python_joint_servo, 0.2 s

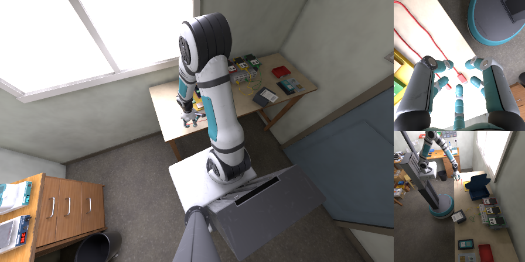R joints -1 30 129 -15 23 -68, 450 -20 904, -2 -10 -99, 11 99 -11, 50, tips 0 -33 147, 31 -10 147, 20 26 146, -19 26 146, -31 -10 147. Torso joints 766. Base. Camera 0 159 1692, 41 -21 -89, -44 -90 0
arm.servo_j([-0.013, 0.525, 2.248, -0.269, 0.397, -1.193])
arm.gripper.move(0.050)
arm.move_thumb(0.000, -0.033, 0.147)
arm.move_index(0.031, -0.010, 0.147)
arm.move_middle(0.020, 0.026, 0.146)
arm.move_ring(-0.019, 0.026, 0.146)
arm.move_little(-0.031, -0.010, 0.147)
torso.move(0.766)
base.move(0.000, 0.000, 0.000)

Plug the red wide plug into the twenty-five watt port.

arm.servo_j([-0.013, 0.531, 2.252, -0.269, 0.385, -1.196])
arm.move_thumb(0.000, -0.033, 0.146)
arm.move_middle(0.020, 0.027, 0.146)
arm.move_ring(-0.020, 0.026, 0.146)
